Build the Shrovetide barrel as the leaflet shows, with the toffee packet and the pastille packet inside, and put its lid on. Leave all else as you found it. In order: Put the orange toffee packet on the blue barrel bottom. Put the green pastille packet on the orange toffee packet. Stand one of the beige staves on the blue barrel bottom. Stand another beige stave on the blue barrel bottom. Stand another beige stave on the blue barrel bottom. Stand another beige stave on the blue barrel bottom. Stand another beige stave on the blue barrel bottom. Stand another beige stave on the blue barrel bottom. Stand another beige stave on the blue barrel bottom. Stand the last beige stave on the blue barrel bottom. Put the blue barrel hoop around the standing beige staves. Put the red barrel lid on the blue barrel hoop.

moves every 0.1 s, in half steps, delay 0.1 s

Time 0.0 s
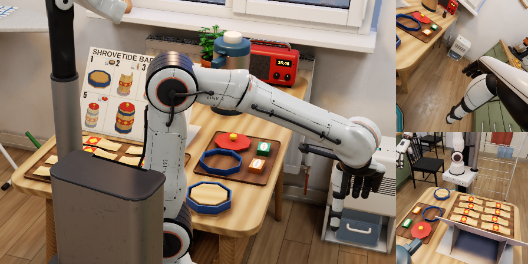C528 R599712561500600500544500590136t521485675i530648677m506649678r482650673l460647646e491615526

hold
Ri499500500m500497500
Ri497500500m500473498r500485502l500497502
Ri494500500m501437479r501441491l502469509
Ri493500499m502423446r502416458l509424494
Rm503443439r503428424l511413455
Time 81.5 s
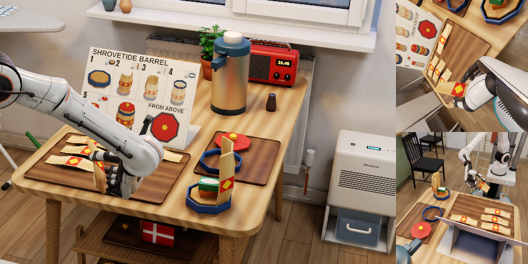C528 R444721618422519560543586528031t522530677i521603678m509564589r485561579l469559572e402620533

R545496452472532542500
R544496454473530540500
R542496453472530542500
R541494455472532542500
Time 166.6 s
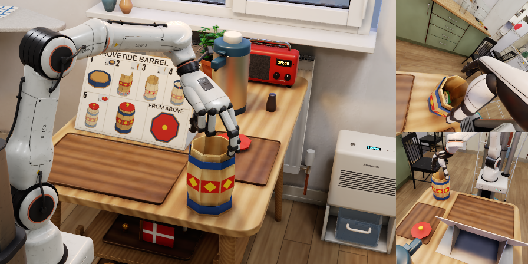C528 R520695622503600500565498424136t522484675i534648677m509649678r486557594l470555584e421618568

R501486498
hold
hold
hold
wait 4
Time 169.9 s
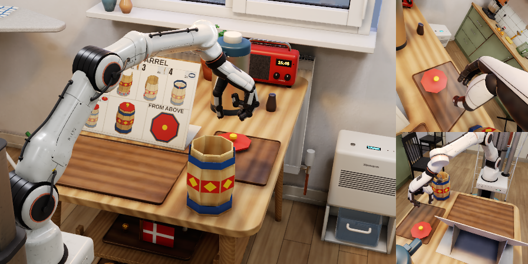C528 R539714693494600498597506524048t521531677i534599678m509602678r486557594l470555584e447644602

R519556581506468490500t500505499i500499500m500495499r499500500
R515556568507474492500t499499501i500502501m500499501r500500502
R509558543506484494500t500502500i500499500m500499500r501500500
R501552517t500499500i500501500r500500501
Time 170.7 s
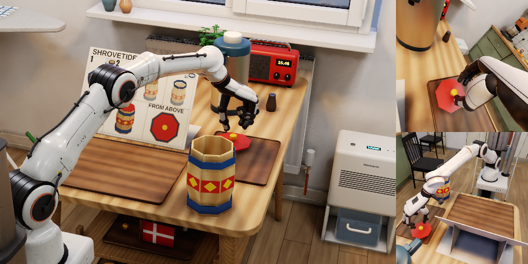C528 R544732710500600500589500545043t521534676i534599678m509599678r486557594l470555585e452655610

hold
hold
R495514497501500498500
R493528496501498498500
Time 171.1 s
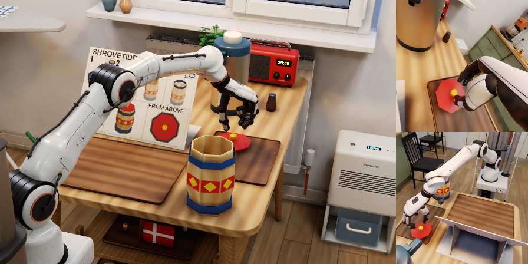C528 R543733710501600501589499545043t521534676i534599678m509599678r486557594l470555585e451655610

R492536498
R497532498
R498526499
R499518497
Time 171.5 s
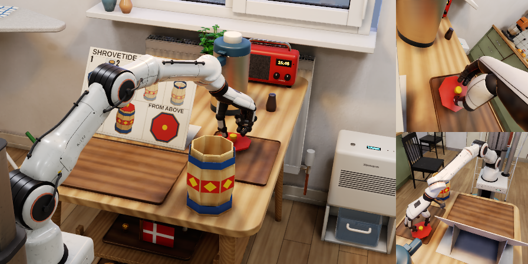C528 R543741710501600501589499546043t521534676i534599678m509599678r486557594l470555585e452656610

R499510497
R498506499
hold
hold
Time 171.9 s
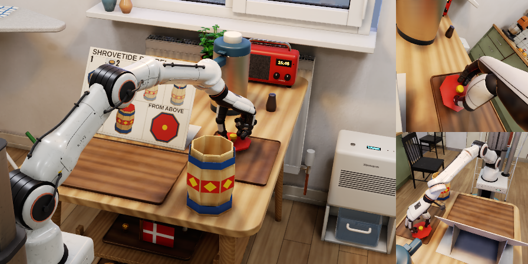C528 R542743710501600501589499546043t521534676i534599678m509599678r486557594l470555585e452656610

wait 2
Rt500502500i500498500m500497500
Rt500504500i500495500m500495500
Rt500504500m500495500
Rt500504500i500495500m500495500
Rt500503500i500495500m500495500
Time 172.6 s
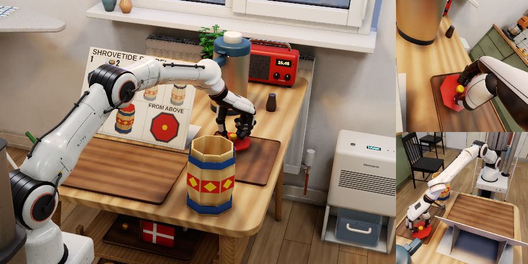C528 R542743710501600501589499546035t521538676i534594678m509594678r486557594l470555585e452656610

Rt500503500i500495500m500495500
Rt500503500i500495500m500495500
Rt500504500i500495500m500495500
Rt500504500i500495500m500495500
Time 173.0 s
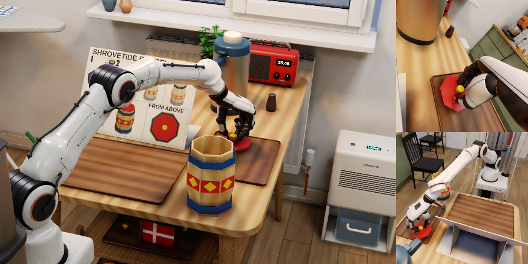C528 R542743710501600501589499546025t522541676i534588678m509588678r486557594l470555585e452656610

Rt500504500i500495500m500495500
Rt500504500i500495500m500500499
Rt499500500i500499500m500499500
Rt500507498i499497499m500496498r500500498l500500499
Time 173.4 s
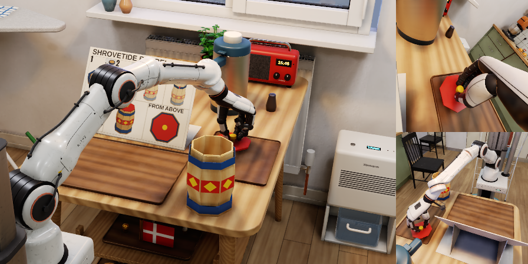C528 R542742710501600501589499546019t521544677i534584679m509585678r486557594l470555585e452656610

Rt501512497i498495498m500493498r500500496l501500496
Rt501513496r500500496
Rt501513497i499493498m499493498r500500496l501501496
Rr500500496l501501496
Rr500501496
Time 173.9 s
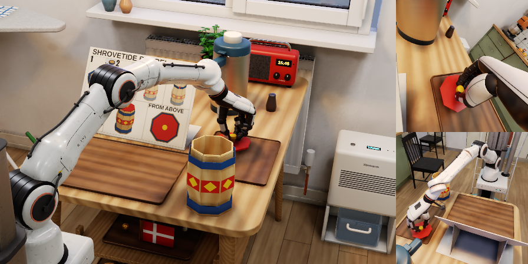C528 R542743710501600501589499546016t522545676i534583678m509583678r486557589l470556580e452656610

Rr500501496l500501497
R499494497r500501496l500501497
R499474497
R498450492500504500500m500494497r500501496l500501497
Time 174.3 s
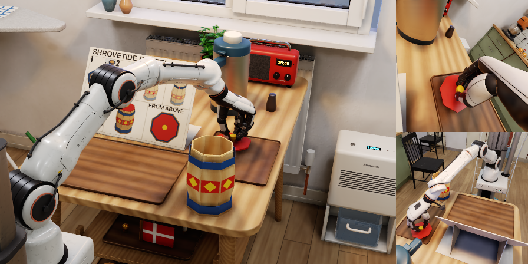C528 R542742710501600501589499546016t522546677i534583678m508583678r486558584l470557576e452655610

R495428474501510503500t501514496m500493497l500501497
R489420452500518504500t501516495i498492497r500501497
R487418436498524503500t501517495m500492496r499502498l500501499
R484422434498526503500t502518495i498491497m500491496
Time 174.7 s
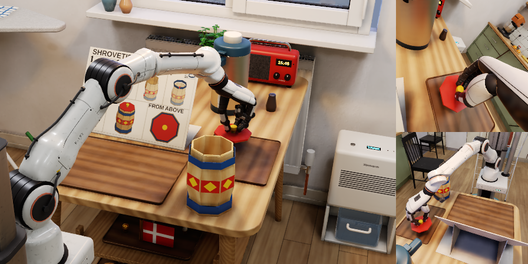C528 R541727703500600502593500537015t522546676i534583678m509583678r486558581l469558573e447646604

R481424430497528505500r499502499
R481424428497528505500r500502499
R482424426496528502500
R481424423497530501500
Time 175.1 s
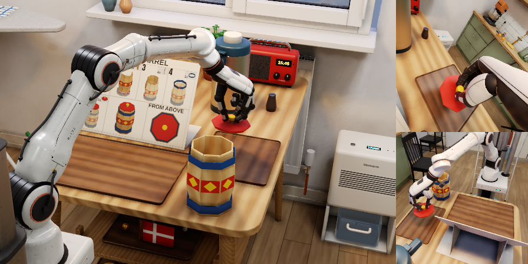C528 R538711688498600502598502517015t522546676i534583678m509582678r486561579l469559572e441635595

R478428424497530501500
R478430424497530501500
R478434421497532501500
R478436417497534501500
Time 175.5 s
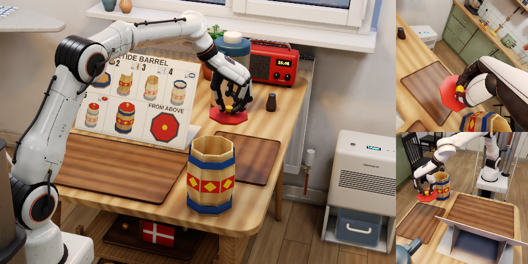C528 R533696672499600503600501494015t522546676i534583678m509582678r486561579l469559572e434627585

R477448411497538501500
R475458406496540502500
R473470402496542502500
R474482400495544501500
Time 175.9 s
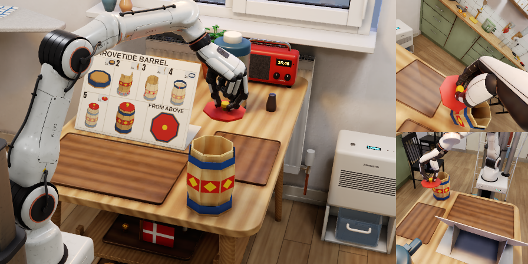C528 R529685653500600504594501466015t522546676i534583678m509582678r486561579l469559572e427622576

R474492400493546503500
R472498399493546503500
R474502407493544500500
R476506420493538500500
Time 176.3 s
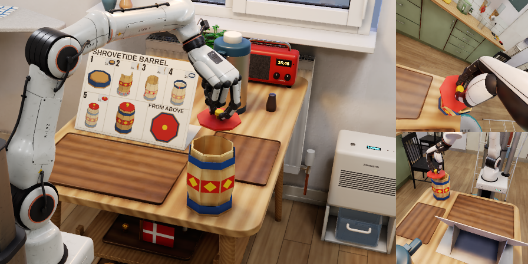C528 R523684631501600503578501437015t522546676i534583678m509582678r486561579l469559572e422619570

R484522446493526503500
R491534472496514502500
R497526489
R499506497497502501500t500518494
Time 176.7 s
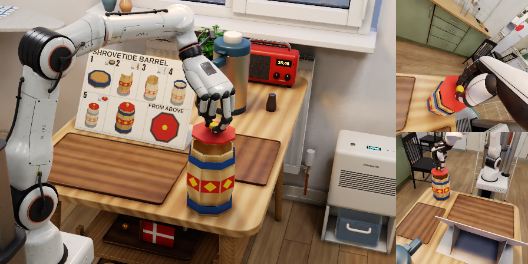C528 R520689622501600501566500425015t522546676i534583678m509582678r486561579l469559572e421618568

R498498499
R498498499497500501500
hold
hold
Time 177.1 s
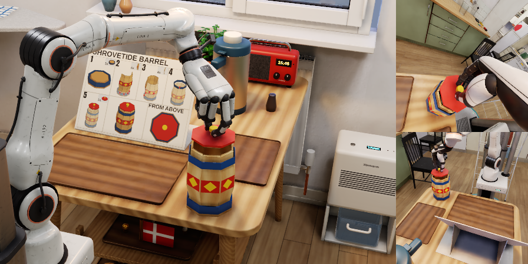C528 R520689621501600499566499425015t521546676i534583678m509583678r486561579l469559572e422619569

hold
R498504499
R498508499503498499500
R497510498
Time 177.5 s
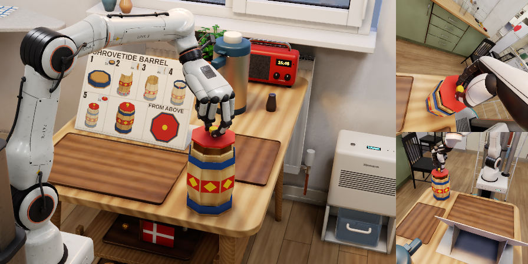C528 R520690621501600500566499425015t521546676i534583678m509583678r486561579l469559572e422618569

R498508496
R498508499501498498500
R498510499
R498510499
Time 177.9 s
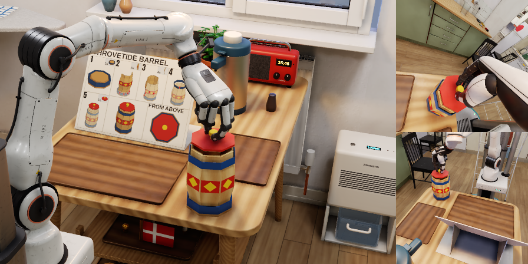C528 R520693621502600500567499426015t521546676i534583678m509583678r486561579l469559572e421618568

R498508499
R498510499
R498510499
R498510499
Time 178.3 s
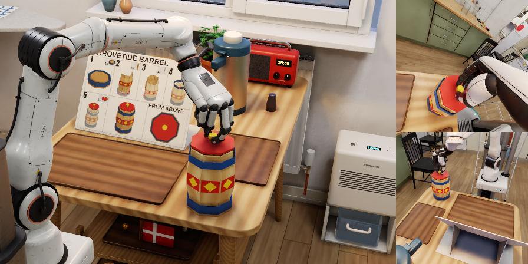C528 R520695621502600500567499426015t521546676i534583678m509583678r486561579l469559572e421618568

R498508499
R499506497
R499508497
R498498499
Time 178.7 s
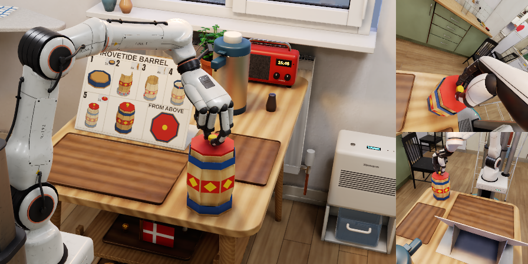C528 R520696621502600501567499426015t521546676i533582678m509582678r486561579l469559572e421618568

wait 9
Rt501511497i499495498m500495498
Rt500502500i500499500m500499500
Rt500499500i500501500m500501500
Rt500499500i500502500m500502500
Rt500498500i500502500m500502500
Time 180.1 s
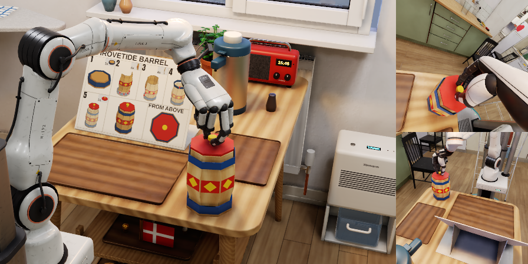C528 R520696621502600500567499426019t521543677i534584678m509584678r486561579l469559572e421618568

Rt500498500i500503500m500503500
Rt500493500i500509500m500510500r500498503l501498503
Rt500488500i500514500m500515500r500499505l501497504
Rt500484500i500517500m500518500r500497510l501497508
Rt500489500i500513500l500499505
